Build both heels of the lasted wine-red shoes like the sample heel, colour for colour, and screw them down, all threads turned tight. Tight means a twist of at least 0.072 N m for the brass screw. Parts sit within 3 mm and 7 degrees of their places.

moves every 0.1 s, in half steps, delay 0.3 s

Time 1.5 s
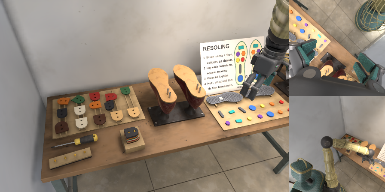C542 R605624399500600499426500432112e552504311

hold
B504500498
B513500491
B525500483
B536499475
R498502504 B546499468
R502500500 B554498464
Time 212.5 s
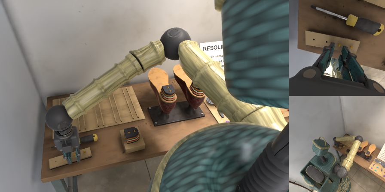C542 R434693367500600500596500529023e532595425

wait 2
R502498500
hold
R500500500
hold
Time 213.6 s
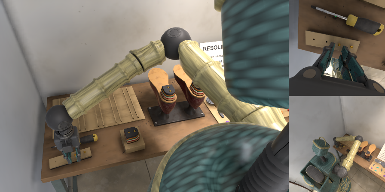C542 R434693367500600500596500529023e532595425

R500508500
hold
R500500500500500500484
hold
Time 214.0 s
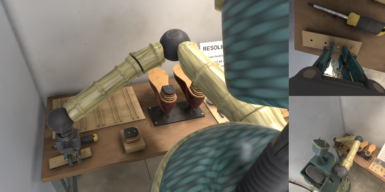C542 R434697367500600500596500529023e531596425

hold
hold
hold
R500490500500500500497e504502502
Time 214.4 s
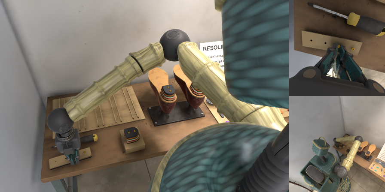C542 R434697367500600500596500529008e531596425

R500476500
R500454498
R500432498e512464501
R500412498e518454501
R502400500e516444497
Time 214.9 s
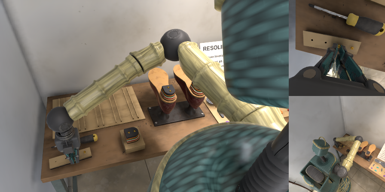C542 R434695367500600500596500529008e532596425

R504394500e522438498
R510394501e526442498
R530400506e542448505
R551412512e557452510
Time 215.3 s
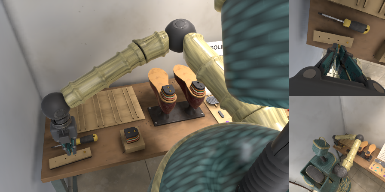C542 R435676367500600500596500529008e535585425

R573430517e577460517
R589446518e591468520
R599462521e599476521
R603470525e603484519
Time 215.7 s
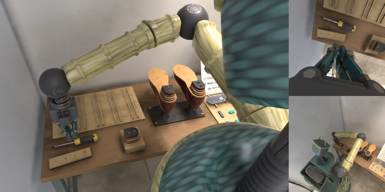C542 R441654368500600500596500529008e545573426

R602474529e609490517
R602480531e611494514
R602484535e616498510
R601486541e618504506
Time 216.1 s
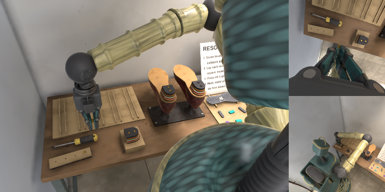C542 R462645373499600500596500529008e566567431

R599492545e618510502
R597498551e620518498
R595502555e619522492
R592504558e617524486
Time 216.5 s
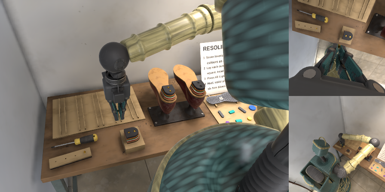C542 R484640381499600500596501529008e592567433

R590506558e617526482
R590508558e614526476
R590508560e610532471
R590506560
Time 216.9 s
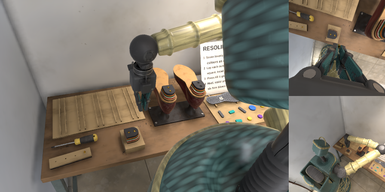C542 R504640393499600500596501529008e619571431

R590506560
R590506560e599532457
R590508560e595538454
R590508560e587536452
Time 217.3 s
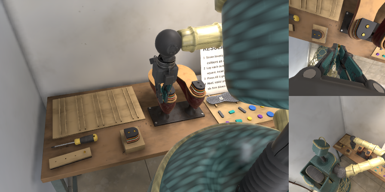C542 R524641407500600500596500529008e644578425

R590506560500500500500e584534448
R588506558e572532449
R581506554500500498500e561528454
R571506549e549526461
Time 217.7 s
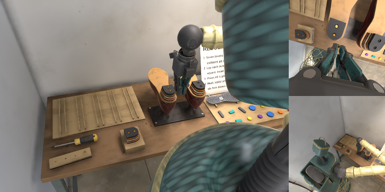C542 R544643420500600500596500529008e665585414

R557504540
R544502529
R529502520
R515500511
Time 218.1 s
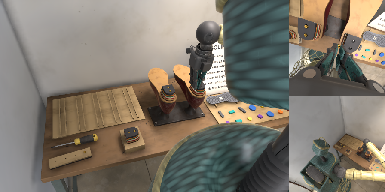C542 R562644432499600500596501529008e680592404

R508500507
hold
hold
hold
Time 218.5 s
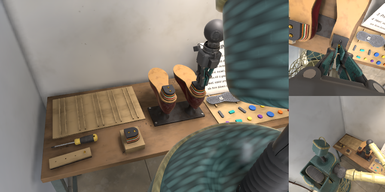C542 R569644437500600500596500529008e684594400

hold
hold
hold
R496500498
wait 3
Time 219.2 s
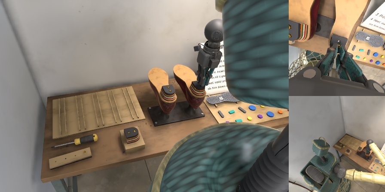C542 R570644438500600500596500529008e684594400

R500502504
R497508510
R497512508
R498516504
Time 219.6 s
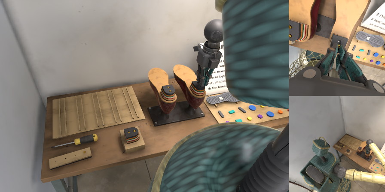C542 R570644438500600500596500529008e684594400

R498514500
R498512500
R500510500
R500506498
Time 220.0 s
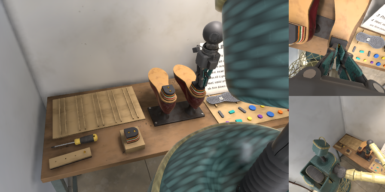C542 R569647439500600500596500529008e684594401

R500504500
hold
hold
R498500500500500500508
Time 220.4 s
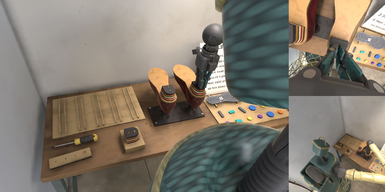C542 R569649439500600500596500529008e684595400

hold
hold
hold
R500498498
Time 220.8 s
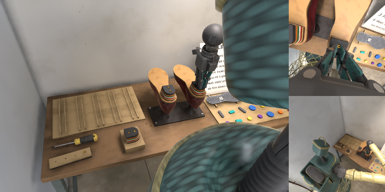C542 R569649439500600500596500529016e684595401

R500490498
R498478498500500500507
R488468493
R475464486
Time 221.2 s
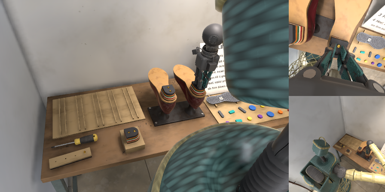C542 R569649439500600500596500529016e684595400

R453476477e470482526
R434492465e455484539
R419502458e445480546
R409506452e430474551
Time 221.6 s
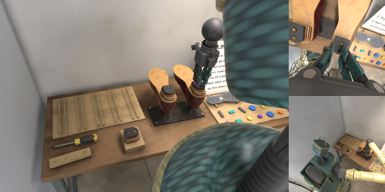C542 R566642437500600500596500529023e682592402

R407508450e422474553
R407506450e420474551
R407506450e415474548
R407508450e411476546
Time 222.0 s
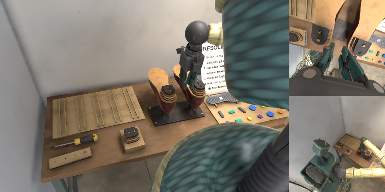C542 R548643428500600500596500529023e670588412

R407512452e405478544
R407516452e401484541
R407520452e397490539
R411524452e398492533
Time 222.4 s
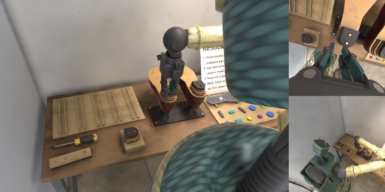C542 R527645416500600500596500529023e650582423

R413530452e396498529
R413536454e394502525
R415542456e394508521
R417548456e396518519
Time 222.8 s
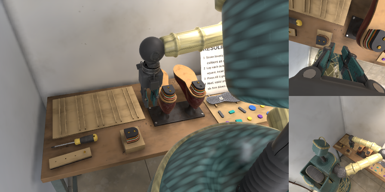C542 R507650405501600500596500529023e627578431

R419552458e397522515
R421556461e395524509
R421558461502500502500e397528505
R421558459e398532501
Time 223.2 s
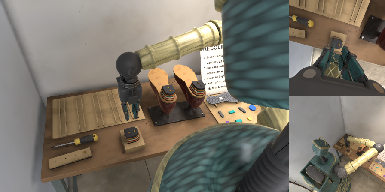C542 R489660395500600499596500529023e603580436

R422556461e402532497
R422558461e402538493
R423558459e401538487
R424558461e407536484
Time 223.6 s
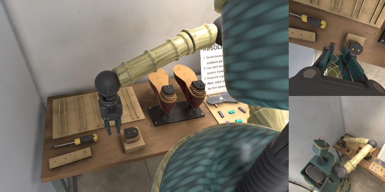C542 R471672386500600500596500529023e580586437

R430552465e417534482
R438544470e431532483
R449536477e443530484
R461530481e459520487
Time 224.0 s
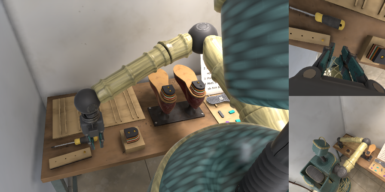C542 R455685377501600500596500529023e558593435

R475518488e473510490
R486510493e486508495
R494504498e492508497
R498502500500500500500
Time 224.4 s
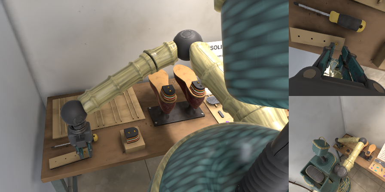C542 R445692371500600500596500529023e545599431

hold
hold
hold
hold
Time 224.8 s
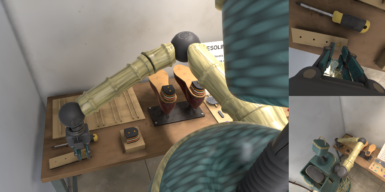C542 R443693371500600500596500529023e543600431

R502500500
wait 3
R500508500
R502516498
R502518498
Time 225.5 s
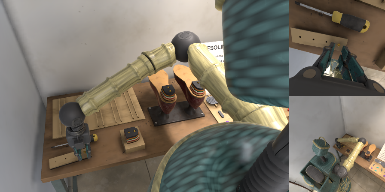C542 R444693371500600500596500529023e543600431

R500514500
hold
R500502500
R500500500500500500484
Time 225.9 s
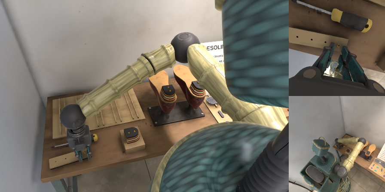C542 R444696371500600500596500529023e543602431

hold
hold
hold
R500498500
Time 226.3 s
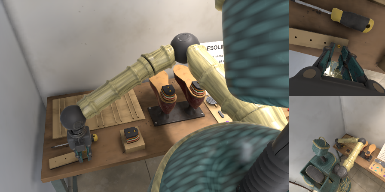C542 R444697371500600500596500529018e542602431

R500490500500500500497
R502478500500500500504e508490503
R510460503e518480505
R521448509e528474508
R545446519e553466516
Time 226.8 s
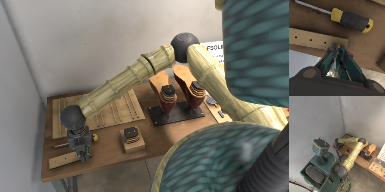C542 R444696371500600500596500529008e542601431

R566450531e573466519
R578446535e589464520
R584444538e599464519
R585444540e605464515
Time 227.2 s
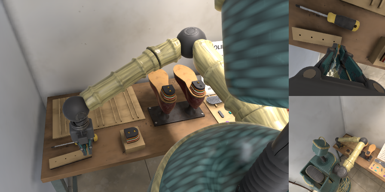C542 R449686373500600500596500529008e550596433

R585444540e604466509
R585444540e606468505
R586444538e604472499
R586444538e609476495
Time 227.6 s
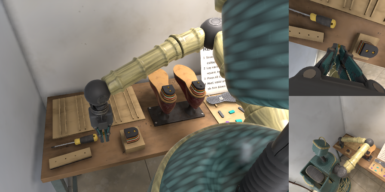C542 R467674382499600500596501529008e571588437

R585446540e609476489
R587450540e611482486
R589454542e614486480
R591460542e614492476
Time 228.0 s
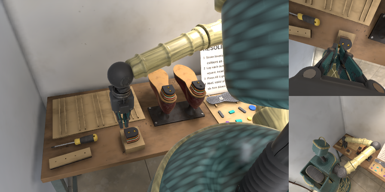C542 R486662391499600500596501529008e596581437

R593464542e616502472
R595472543e615506466
R597478545e615510460
R599484547e611516455
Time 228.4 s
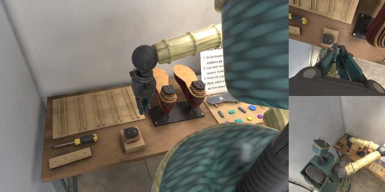C542 R506651400499600500596501529008e621579433

R599488547e608520451
R597492547e604526449
R597496545e600528445
R599498545e596532440
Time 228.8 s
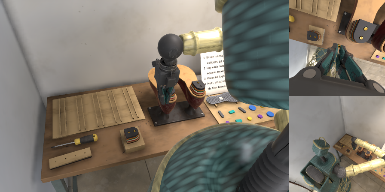C542 R527646410499600500596501529008e647581424

R597498545e586532440
R589498542498500498500e572530445
R578498537e562526450
R564498530e547522459
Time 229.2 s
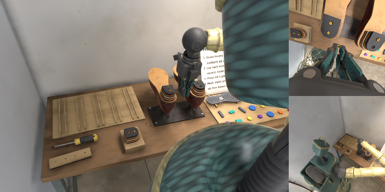C542 R549645420499600500596501529008e670588411

R551498523
R533498516
R517498509
R508498505
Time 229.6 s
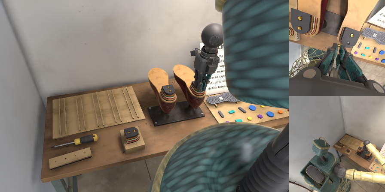C542 R566644429499600499596501529008e684594400

hold
hold
hold
hold
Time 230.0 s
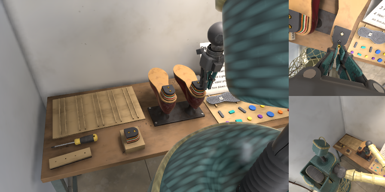C542 R572644431500600500596500529008e687595397

hold
hold
R498500498
hold
hold
R498500500
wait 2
R498502504
R495506510
R495512508
R498516504
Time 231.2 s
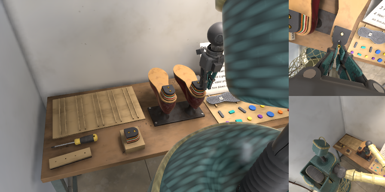C542 R571644431500600500596500529008e687595397

R500514502
R500510500
R498508498
R498508498
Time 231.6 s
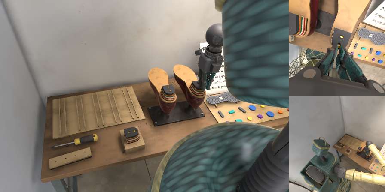C542 R571647433500600499596500529008e686595398

hold
hold
R500500500
R500494500
